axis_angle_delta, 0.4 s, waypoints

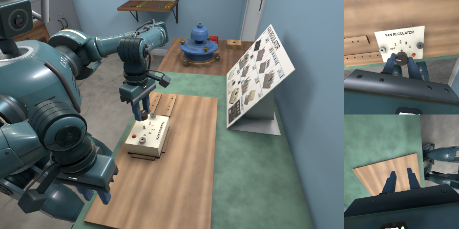R 351 -247 142, 0 0 -100, -100 2 0, 30. L 357 41 133, 0 -2 -100, -35 -94 2, 33. Base. Camera 560 -424 548, -17 74 -65, 98 20 -3

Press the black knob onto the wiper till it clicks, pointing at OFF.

right position: 0.1 0.1 -0.1; rotation: 0.85 0.47 -0.24 0.2
left position: 0.0 0.0 -1.2; rotation: -0.14 -0.44 0.89 0.1; gripper: 0.0
base: 0.0 0.0 0.0
